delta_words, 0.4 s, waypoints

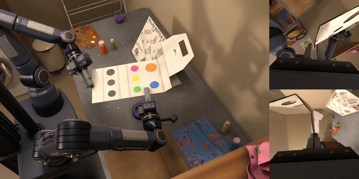R -10 805 594, -10 0 99, 5 100 1, 1. L -261 801 644, 42 47 -78, 81 -59 8, 16. Base. Camera 1250, -6 80 60, 100 8 0

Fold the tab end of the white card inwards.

R right 0 close 1 L left 11 up 11 away 19
